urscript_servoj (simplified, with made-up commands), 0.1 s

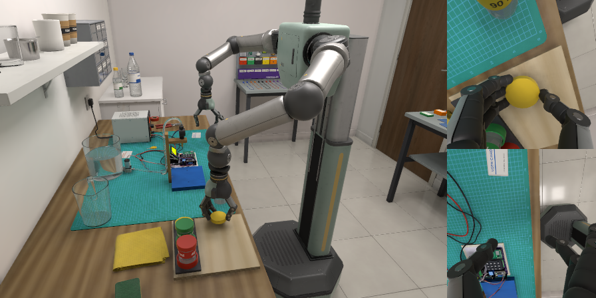R joints 77 63 -97 110 -75 -12 -43, 441 -333 138, 0 0 -100, -100 1 0, 80, tips 0 -50 145, 23 102 129, 0 48 146, -23 102 130. L joints 72 56 -104 92 -60 -11 95, 481 356 47, 1 -1 -100, -87 49 -1, 52, tips 0 37 145, 23 -23 145, 0 -32 147, -23 -27 146. Torso joints 811. Base. Camera 613 1211 710, -15 -89 -42, -99 17 1
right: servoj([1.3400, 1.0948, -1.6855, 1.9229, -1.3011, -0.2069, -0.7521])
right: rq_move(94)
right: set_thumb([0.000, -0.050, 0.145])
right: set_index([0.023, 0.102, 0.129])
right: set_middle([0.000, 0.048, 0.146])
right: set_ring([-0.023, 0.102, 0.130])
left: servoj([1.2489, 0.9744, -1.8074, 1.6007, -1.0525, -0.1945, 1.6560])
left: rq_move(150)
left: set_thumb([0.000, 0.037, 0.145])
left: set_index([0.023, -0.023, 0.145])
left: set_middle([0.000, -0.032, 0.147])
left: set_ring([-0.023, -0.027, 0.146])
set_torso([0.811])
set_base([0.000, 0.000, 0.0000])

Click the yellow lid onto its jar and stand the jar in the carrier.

right: rq_move(93)
left: servoj([1.2910, 0.9692, -1.7745, 1.7234, -1.1446, -0.2220, 1.7556])
left: rq_move(180)
left: set_thumb([0.000, 0.020, 0.142])
left: set_index([0.023, -0.019, 0.145])
left: set_middle([0.000, -0.017, 0.144])
left: set_ring([-0.023, -0.018, 0.145])
set_base([0.000, 0.000, 0.0001])
